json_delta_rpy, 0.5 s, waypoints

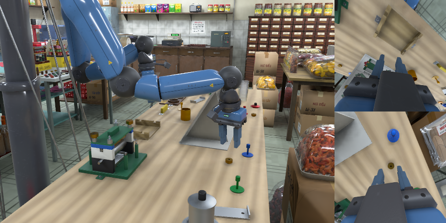R 571 -312 900, 14 12 -98, 63 -78 0, 39. L 369 42 974, 10 -6 -99, 12 99 -5, 34. Base. Camera 139 -1156 1273, 23 93 -28, 97 -24 1

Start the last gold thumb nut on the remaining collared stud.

{"right": {"position": {"x": -1.8, "y": -1.6, "z": -7.8}, "rotation": {"roll": -6.4, "pitch": 7.6, "yaw": -0.4}}, "left": {"position": {"x": -0.1, "y": -0.1, "z": -0.1}}, "base": {"forward": 0.1, "left": 0.1, "turn_left": 0.0}}
